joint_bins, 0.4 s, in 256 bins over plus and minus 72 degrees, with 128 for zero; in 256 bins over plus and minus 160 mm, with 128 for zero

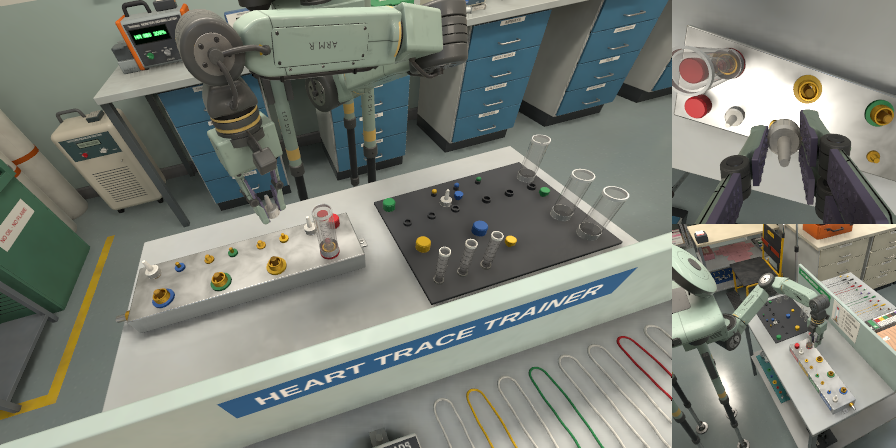R joints -27 114 75 101 63 100 -98, 624 -221 185, 0 1 -100, 31 -95 -1, 24. Torso joints 604. Base. Camera 1040 -175 521, -69 11 -71, 26 96 -11

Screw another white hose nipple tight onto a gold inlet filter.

152 124 137 123 134 122 87 31 129 128 128 128
